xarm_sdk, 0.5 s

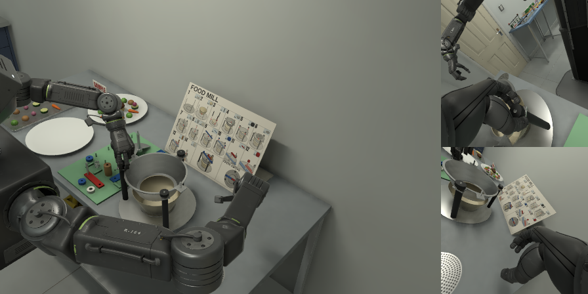R 533 -339 211, 0 0 -100, 76 65 0, 40, tips 13 14 105, 20 66 105, 5 66 105, -8 34 55, -18 33 50. L 459 104 172, 0 0 -100, 32 95 0, 28, tips 17 -19 104, 21 -59 105, 4 -61 105, -8 -36 47, -18 -35 43. Base. Camera -152 -809 1063, 62 50 -60, 66 -75 5
right.set_servo_cartesian([533.4, -339.5, 211.0, 179.9, -0.2, 130.2])
right.set_gripper_position(417)
right.move_thumb(12.7, 13.5, 104.9)
right.move_index(20.0, 65.8, 105.4)
right.move_middle(5.2, 65.6, 105.5)
right.move_ring(-8.0, 33.6, 55.4)
right.move_little(-17.9, 32.8, 50.0)
left.set_servo_cartesian([458.8, 104.0, 171.9, -180.0, -0.1, 161.1])
left.set_gripper_position(296)
left.move_thumb(17.2, -19.3, 104.2)
left.move_index(21.3, -59.0, 104.6)
left.move_middle(4.1, -61.1, 105.0)
left.move_ring(-8.1, -35.9, 47.4)
left.move_little(-18.4, -35.3, 42.9)
base.move(0.0, 0.0, 0.0)

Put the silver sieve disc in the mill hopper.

right.set_gripper_position(416)
right.move_thumb(12.8, 13.3, 104.9)
right.move_index(20.0, 65.9, 105.4)
right.move_middle(5.2, 65.9, 105.7)
right.move_ring(-8.0, 33.6, 55.1)
right.move_little(-17.8, 32.9, 49.6)
left.set_servo_cartesian([458.7, 103.4, 179.9, -180.0, -0.2, 161.1])
left.set_gripper_position(385)
left.move_thumb(12.7, -14.4, 104.2)
left.move_index(20.3, -63.8, 104.6)
left.move_middle(5.1, -63.9, 105.0)
left.move_ring(-8.0, -34.4, 52.9)
left.move_little(-17.5, -32.2, 48.7)
base.move(0.0, 0.1, 0.0)
